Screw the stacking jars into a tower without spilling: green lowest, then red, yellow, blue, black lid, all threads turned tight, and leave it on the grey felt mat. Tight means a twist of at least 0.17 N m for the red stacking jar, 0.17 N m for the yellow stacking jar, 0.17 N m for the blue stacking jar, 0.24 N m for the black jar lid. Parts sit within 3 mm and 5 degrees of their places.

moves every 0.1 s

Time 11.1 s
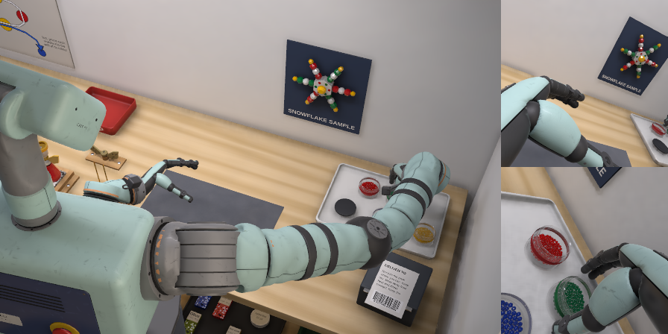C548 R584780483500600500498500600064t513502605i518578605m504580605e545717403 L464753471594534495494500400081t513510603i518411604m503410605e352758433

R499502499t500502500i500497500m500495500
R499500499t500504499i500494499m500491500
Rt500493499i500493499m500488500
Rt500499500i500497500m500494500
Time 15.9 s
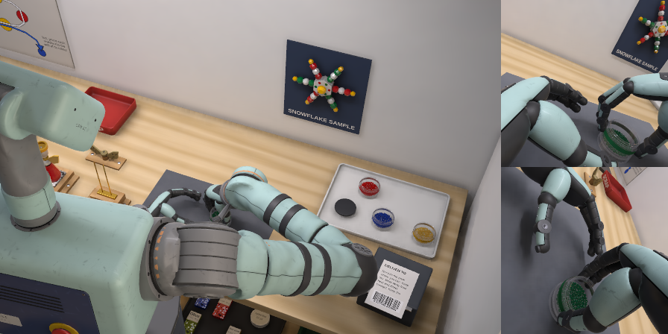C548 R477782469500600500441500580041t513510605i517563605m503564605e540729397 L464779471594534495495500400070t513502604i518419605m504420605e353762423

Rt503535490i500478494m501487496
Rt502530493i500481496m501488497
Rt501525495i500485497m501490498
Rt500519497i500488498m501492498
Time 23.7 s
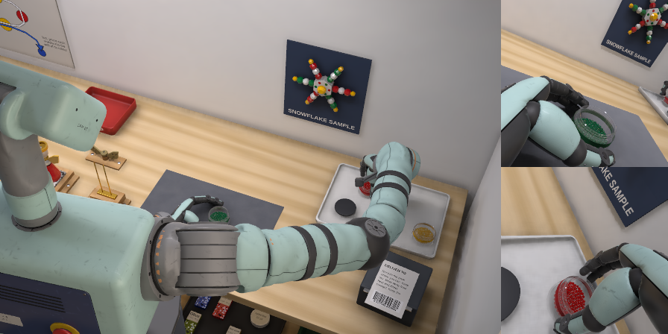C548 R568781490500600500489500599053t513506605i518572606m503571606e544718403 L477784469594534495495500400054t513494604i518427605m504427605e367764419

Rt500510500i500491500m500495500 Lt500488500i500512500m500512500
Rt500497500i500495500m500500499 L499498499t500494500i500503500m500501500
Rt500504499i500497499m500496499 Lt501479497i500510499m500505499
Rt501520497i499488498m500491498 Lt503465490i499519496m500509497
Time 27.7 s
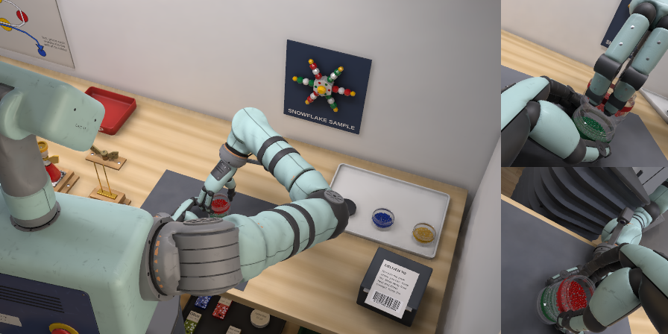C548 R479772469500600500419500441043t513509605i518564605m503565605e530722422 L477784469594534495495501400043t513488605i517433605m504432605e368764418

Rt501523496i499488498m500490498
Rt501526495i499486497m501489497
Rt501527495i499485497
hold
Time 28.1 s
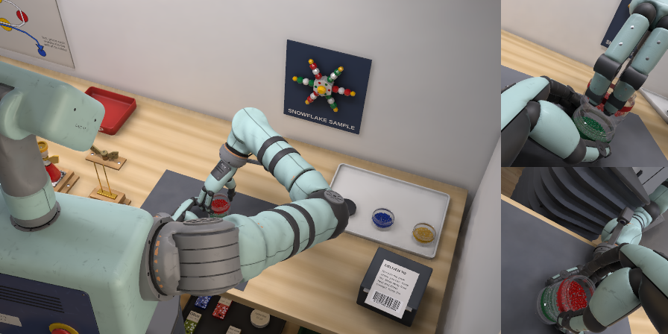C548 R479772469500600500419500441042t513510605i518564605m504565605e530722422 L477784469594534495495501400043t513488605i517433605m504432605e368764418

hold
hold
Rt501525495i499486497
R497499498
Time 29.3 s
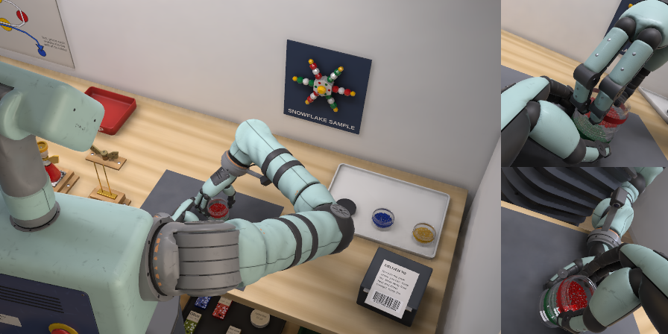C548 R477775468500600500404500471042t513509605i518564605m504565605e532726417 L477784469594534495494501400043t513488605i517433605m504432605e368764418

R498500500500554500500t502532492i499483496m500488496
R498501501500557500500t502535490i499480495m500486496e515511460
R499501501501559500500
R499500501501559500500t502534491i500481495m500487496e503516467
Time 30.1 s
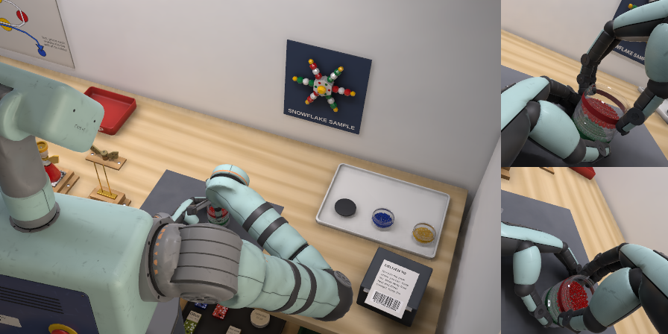C548 R477775469499600499488501599042t512510604i518564605m503565605e530742393 L477784469594534495494501400043t513488605i517433605m504432605e368763418

R500500502501557499500t501520497i500489498m501491498e440545498
R500500501501551499500m500491498
R500500500500540499500t501517498i499492499m500493499
R500500499500522499500t501506500i499497500m500497500
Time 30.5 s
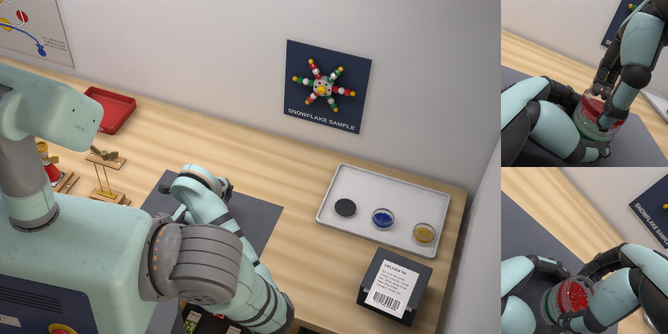C548 R477775470499600500552501585043t512509604i518564605m504565605e505758392 L477784469594534495494501400043t513488605i517433605m504432605e368764418

R500500499t501500500i500501500m500501500
Rt501499500i500501500
R500500499500498499500t501498500i500502500m500502500
R499499499500485499500t500498500i500502500m500502500e527490501
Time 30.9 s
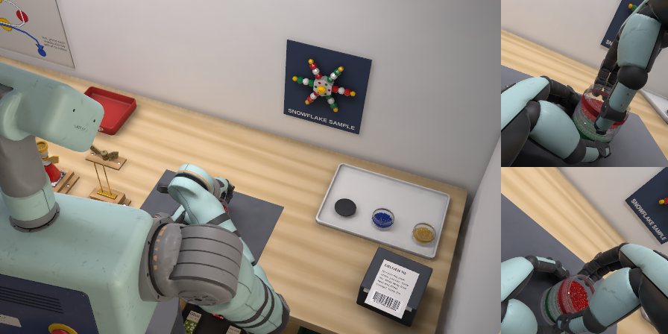C548 R477775470500600500551500586048t512507604i518566606m504568605e503759392 L477784469594534495494501400043t513488605i517433605m504432605e368764418

R499498499500470500500t500495500i500506500m500506500
R500499498500456501500t500497500i500507500
R499498498500446501500t500499500i500505500
R500497497499442501500t500501500 Lt501462487i500525494m499514497
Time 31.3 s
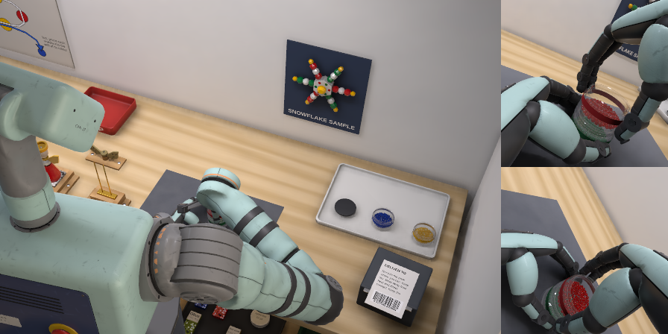C548 R477776469501600499483501599056t512504604i518573606m504573605e527746392 L477784469594534495495501400043t513488605i517433605m504432605e368764418

R500497498499441501500
R500497498500441502500t500501500e528460515
R501497499500442502500
R501497500500443501500e502479528
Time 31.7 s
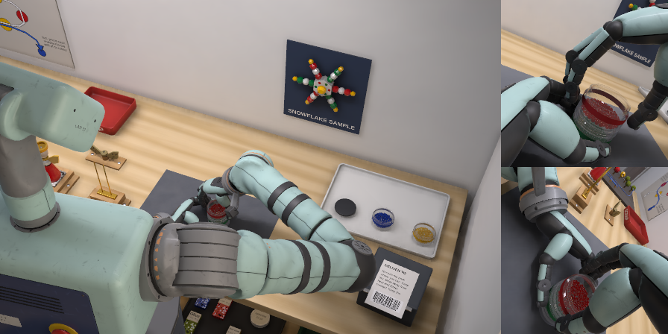C548 R477775469502600500413501549056t512505604i518573606m504573605e540729399 L477784469594534495495501400043t513488605i519433605m504432605e368764418

R500497500499442501500
R500496499499442501500
R500496499499443501500t500503500i500498500m500497500
R499497500499450501500t500508500i500493500m500495500
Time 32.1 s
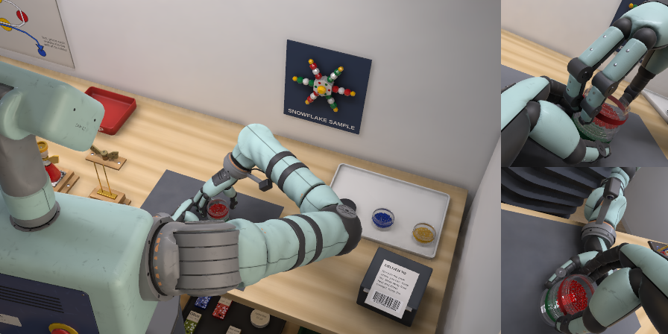C548 R478775468500600500406500466053t512506604i518572606m504572605e535724415 L477784469594534495495501400043t513488605i519433605m504432605e368763418

R499498500499461501500t500510500i500490500m500495500
R500498499500477500500t501500500i500496500m500495500
Rt500498500i500501500m500495500
R499498500t500506500i500496500m500499500
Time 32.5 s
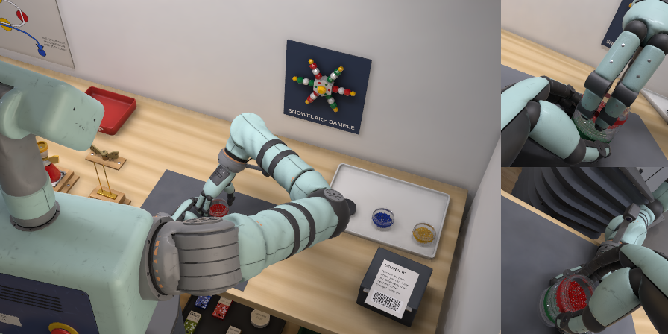C548 R478775468500600500419500442047t514507605i518567606m504567605e530722422 L477784469594534495495501400043t513488605i519433605m503432605e368763418

Rt500522497i499486498m500495499
Rt502535491i499477494m500490497
Rt502538488i499475492m500487496
Rt503538487i499473492m500486496
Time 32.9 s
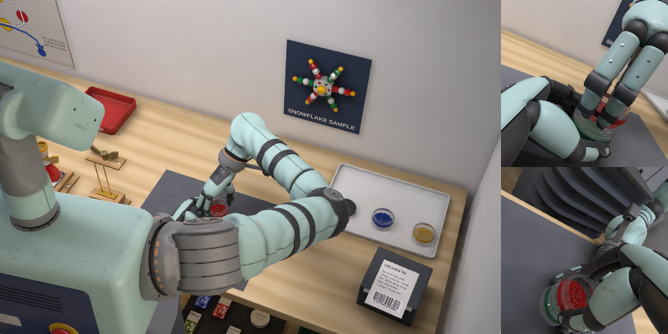C548 R478775468500600500419500441042t513511605i518565605m503566605e530722422 L477784469594534495495501400043t513488605i519433605m503432605e368763418

Rt503538487
Ri499474493
Rt502534490i498477494m501488497
Rt501528493i498481495m501490498
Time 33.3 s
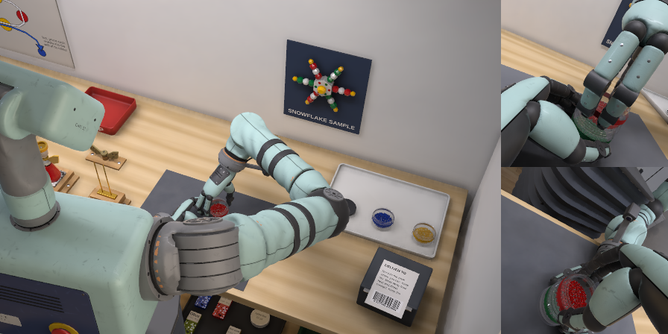C548 R478775468500600500419500441042t513511605i519565606m503566605e530722422 L477784469594534495495501400043t513488605i519433605m503432605e368763418

Rt501522496i498485497m501492499
Rt500517497i499488498m501494499
Rt500514498i499490498m501495499
Rt500513498i499491498
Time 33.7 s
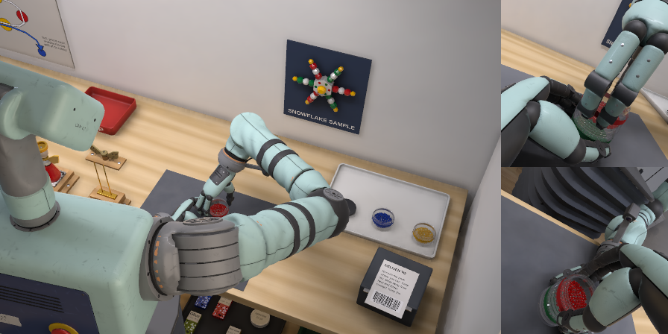C548 R478775468500600500419500441043t513510605i518565605m504566605e530722422 L477784469594534495495501400043t513488605i519433605m503432605e368763418

Rt500518497i499488498m500494499
Rt501529494i499481496m500490498
Rt503539488i499474493m500486496
R499498499500504500500t503539487
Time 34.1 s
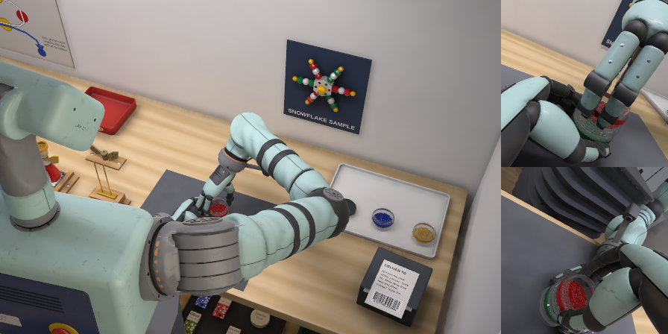C548 R478775468500600500418500442042t513511605i519565605m503566605e530722422 L477784469594534495495501400043t513488605i519433605m503432605e368763418

R498498499500519500500m501486496
R498499500500535500500t503537488m501487496e514510476
R498499500500547500500t502534490i498477494m501488497
R498499500500554500500t501529493i498481496m501490498
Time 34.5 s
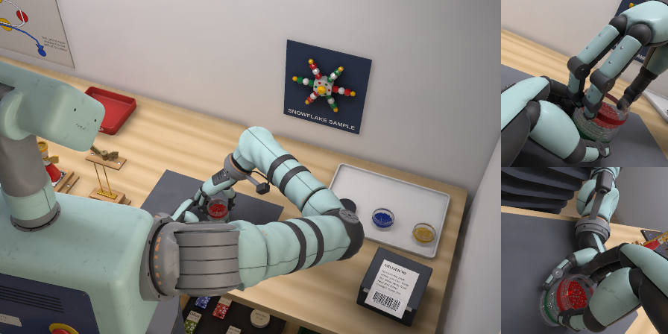C548 R477775468501600500401501486042t513511605i519564605m503566605e536725413 L477784469594534495495500400043t513488605i519433605m503431605e367764418

R499499500500557500500t501523495i498485497m501492498
R499499500500558500500t501518497i499488498m500494499e511508466
R499500501501557500500t501515498i499490498m500495499
R498500501501557500500e492526477
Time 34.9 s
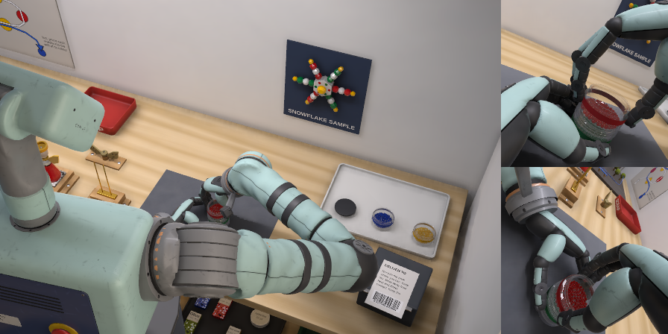C548 R477775469500600499433501574043t513510605i518565605m503566605e540728398 L477784469594534495495500400043t513488605i519433606m503431605e368763418

R499499501501558500500t501520497i499487498m501493499
R500499501501558499500t503530493i499482496m501490498
R500499501501558499500t504539488i498475493m501486497e453546496
R500499501500556499500t504539487m500486496
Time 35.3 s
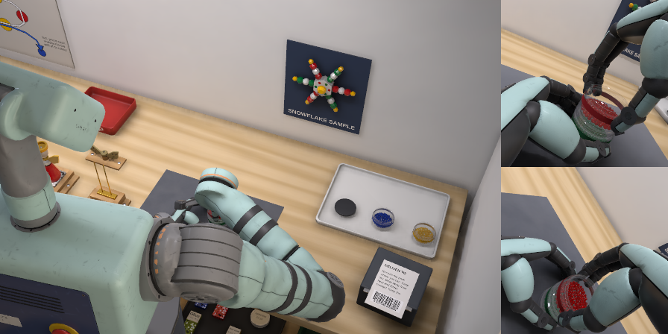C548 R477775470498600500515500599042t512510605i518564605m504566605e527745393 L477784469594534495495500400043t513488605i519433606m503431605e368764418

R500499501500548498500t504538488m500487496 Lt502462487m501515497
R500499500500536497500t502526495i500484497m501491498
R500499499499518498500t500506500i501496500m501498500
Rt500499500i500501500m501501500
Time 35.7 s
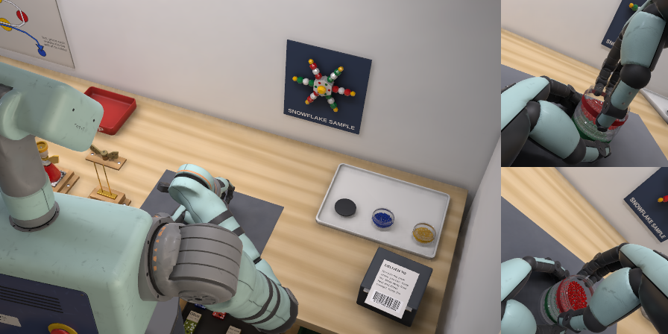C548 R477775470499600500555501584044t512509605i519565606m503566606e507757394 L477784469594534495494500400043t513488605i519433606m505432605e368764418

Rt500499500i499501500m500501500
R499499499500495499500t500499500i499502500m500502500
R499499499500482499500t500498500i500502500m500502500
R499499499500467500500t500495500i500507500m500506500e551472502
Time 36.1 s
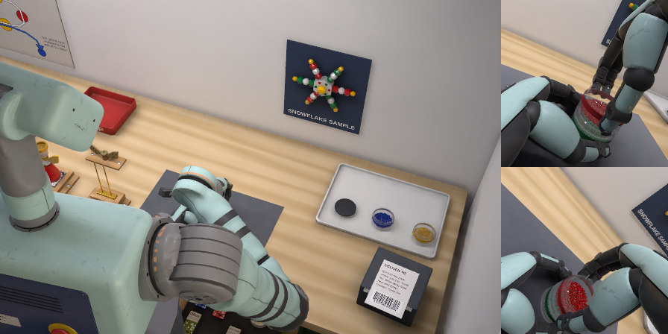C548 R477775470500600500538500593049t512507605i518568606m503569606e512755394 L477784469594534495494500400043t513488605i519433606m505432605e368764418

R499499498500453500500t500497500
R500499498499445500500t500499500
R500498498499442501500i500501500
R500498498499441502500
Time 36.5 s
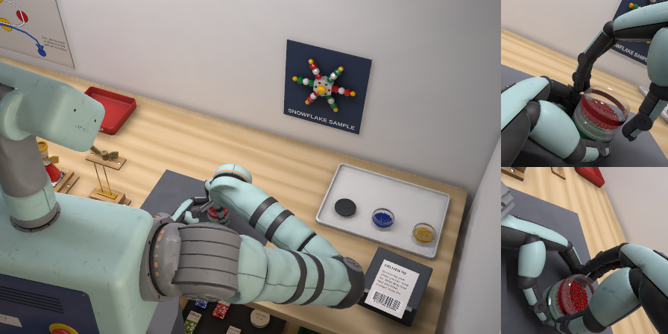C548 R477775469502600499457501590056t512505605i518573606m503574606e536736395 L477784469594534495495501400043t513488605i519433606m505432605e368763418

R500498498499441502500t500501500e523460516 Lt503462487
R501497499500442501500
R501497500500442501500
R500497500499442502500e488493533
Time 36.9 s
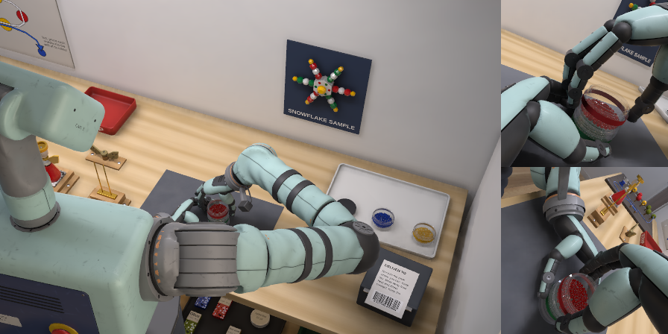C548 R478775469502600500403502525056t512505605i518573606m503574606e541723404 L477784469594534495495501400043t513488605i519433606m505432605e368763418

R499497500499442502500
R499497499499444501500t500503500i500498500m500496500
R499498499499451500500t500508500i500492500m500490500
R499498500500463500500t500511500i500490500m500489500
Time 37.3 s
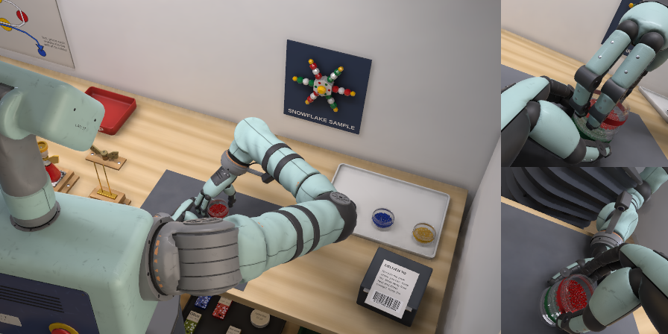C548 R478775468500600500413500450047t513508605i518568606m503567606e533721420 L477784469594534495495501400043t513488605i519433606m505432605e368763418

R499498500500481500500t500498500i500492500m500494500
Rt499500499i500498499m500498499
Rt500516498i499490498m500494498
Rt501532493i499482496m500490497
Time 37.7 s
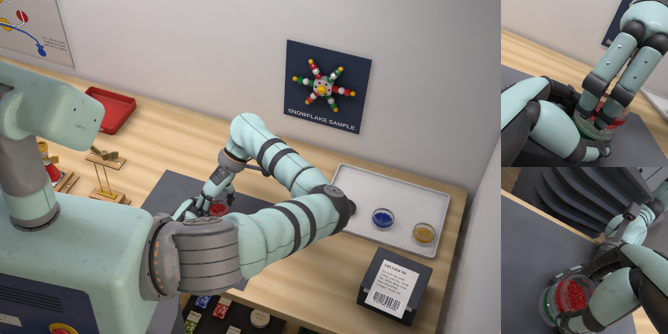C548 R478775468500600500419500442044t514509605i518565605m503565605e531720423 L477784469594534495495501400043t514488605i519433606m505432605e368764418

Rt502539489i499477494m501487496
R499498499500499500500
Rt502538488i499474493m501484496
Lt504462486i498525493
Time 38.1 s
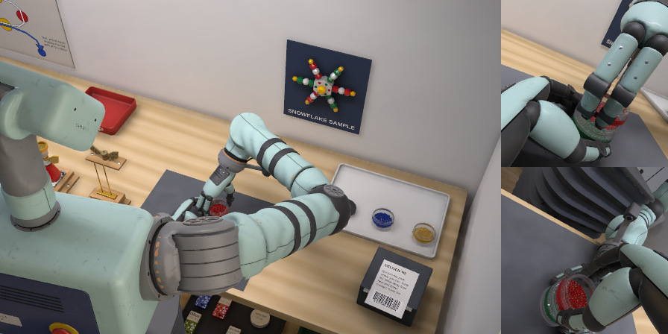C548 R478775468500600500419500441042t514510605i517565605m503565605e531720423 L477784469594534495495501400043t514488605i519433606m505432605e368764418

Rt501538488
Rt500532491i500479494m500487496
Rt499525495i500485497m500490497
Rt499521497i500487498m500491498
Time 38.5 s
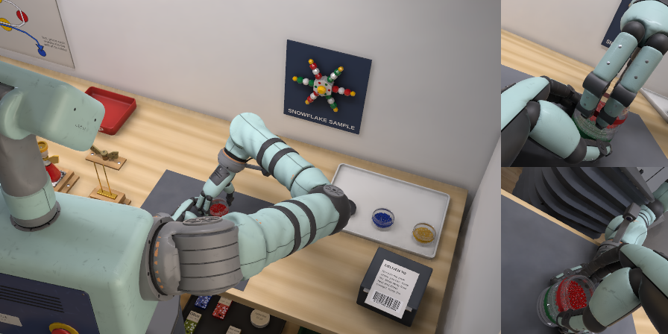C548 R478775468500600500419500441042t513509605i518564605m503564606e531720423 L477784469594534495495501400043t515487605i519432605m505432605e368764418

R499498500500503500500t499518497i499490498m501493498
R499499500500516500500t499517497
R499499499500531499500t500520497
R499499499500544499500t502527495i499485497m500490498
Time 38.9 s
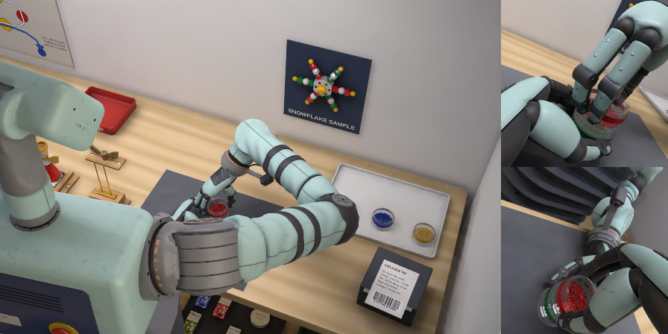C548 R477775468501600500407501463043t512509604i518564605m504565606e534721418 L477784469594534495495501400043t515487604i519432605m505432605e368764418

R499499500500554500500t503531493i499482496m500488497
R499499501501558500500t504534491i499479495m500486496 Lt502463487
R499499501501558500500t504538489i499477494m501485496e514506466
R499499500501557501500t504539488i499475493m501484495
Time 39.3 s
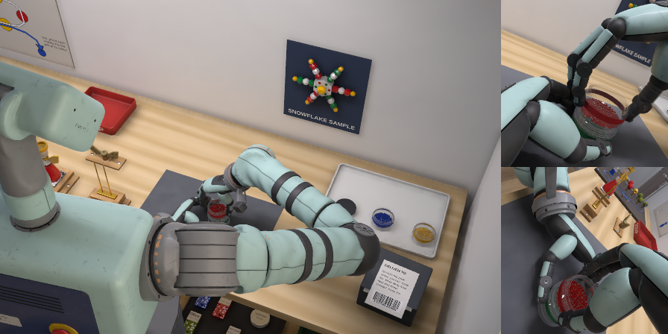C548 R477775469501600499416501555042t512510604i518564605m503565606e542723403 L477784469594534495495501400043t515487604i519432605m505432605e368763418

R499499500501558500500
R499500500501558500500t504537489i499477493m500485495e484535481
R499499501501558500500t504534491i499479494m500486496
R500499501501559499500t504530492i499481495m500487496
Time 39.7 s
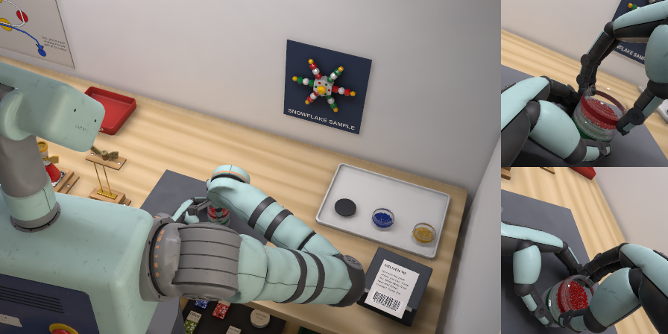C548 R477775469499600499488501599042t512510605i518564605m503565605e536736396 L477784469594534495494501400043t514487604i519433605m505432605e368764418

R500499501501557498500t504528494i499483496m500488497
R500498500501546498500t504526495i499484497
R500498500501533498500t504525495i499485497m500489497
R501499499500522498500t506524496i499486497
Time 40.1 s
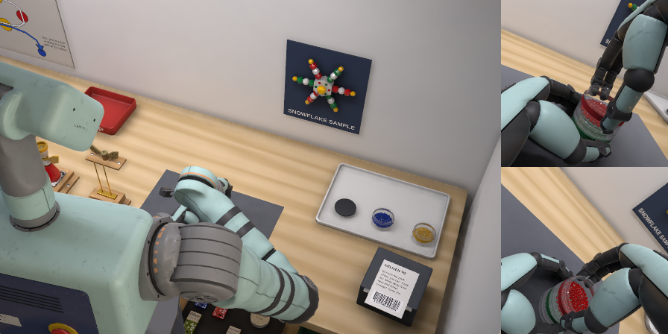C548 R477775470499600500548500588042t509510604i519564605m503565606e516752396 L477784469594534495494501400043t514488604i519433605m505432605e368764418

R501499499500514499500t508523496i499487497m500490497
R500498499500507499500t509524496m500489497
Rt509528494i498484496m500488497
Rt510532492i498481495m500486496
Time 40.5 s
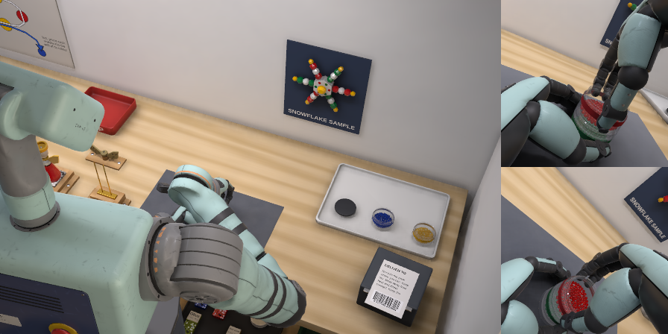C548 R477775470499600500555500584042t509510604i519564605m504565606e511755396 L477784469594534494494501400043t514488604i519433605m505432605e367763419

Rt510534491i498480495
Rt510535490i498480494m500485496
Rt508527494i498484496m500489497
Rt503509499i499495499m500496499
Rt500499500i500501500m500501500
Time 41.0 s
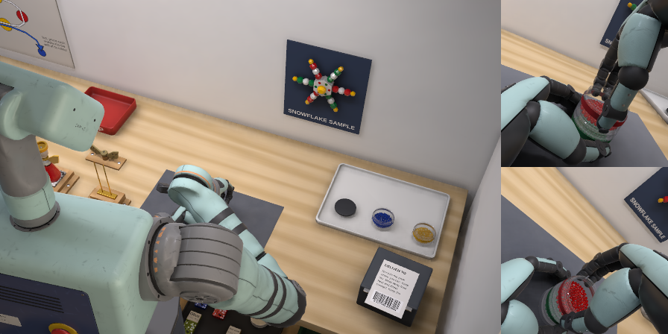C548 R477775470500600500555500584044t509509604i519564605m504566606e511755396 L477784469594534494494501400043t514488604i519433605m505432605e367763419

R500498499500500500500t500499500i500501500m500501500
R500497499t501498500i500502500m500501500
R500487499t501498500i500502500m500502500
R503476499t501496500i500506500m500505500
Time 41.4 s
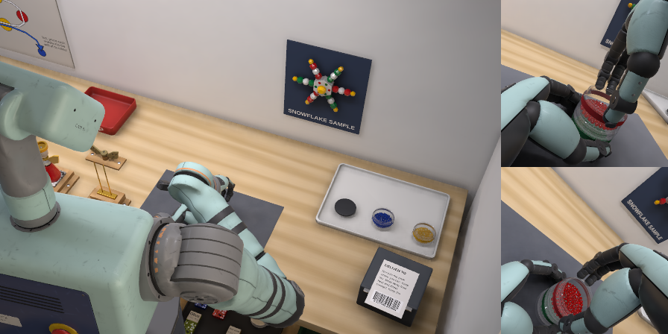C548 R478772470499600500554500584049t510506604i519567605m504569606e510755396 L477784469594534495494501400043t514488604i519433605m505432605e368763418

R520475497500501499500t502492500i499511500m500510500
R539480495500503499500t502493500i499511500m500509500e519493491
R552488494500504500500t502496500e533487485
R558495493499505500500e538484479
